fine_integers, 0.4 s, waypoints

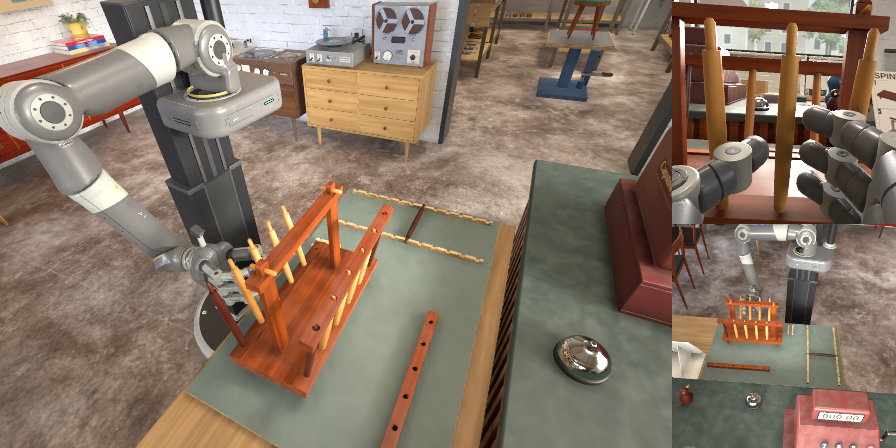R 415 -274 956, 98 13 17, 13 -99 1, 24, tips 0 -25 175, 30 23 178, 0 23 178, -30 23 178. Base. Camera 856 -586 1500, -45 63 -64, 83 55 -5
41480,-27353,95616,-19564,-1369,-23320,2428,0,-2461,17548,3034,2293,17803,0,2296,17766,-3034,2281,17761,0,0,0

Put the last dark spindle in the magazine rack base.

36943,-28297,99301,-20905,-841,-21933,2677,0,-2540,17541,3034,2331,17801,0,2349,17763,-3034,2317,17759,-12,-1,-3
